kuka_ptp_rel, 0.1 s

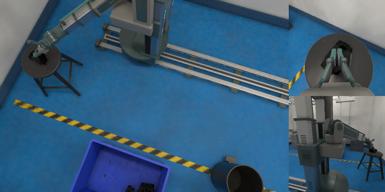R joints -47 73 96 83 -26 -23 -148, 610 551 527, 65 45 -61, 57 -82 0, 3. Torso joints 367. Base. Camera -330 910 1807, 9 -24 -97, -94 -33 -1

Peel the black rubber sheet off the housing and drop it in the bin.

PTP_REL {A1 0.03, A2 0.40, A3 -0.9, A4 -0.8, A5 0.46, A6 -0.34, A7 -0.52}
GRIP(5.9)
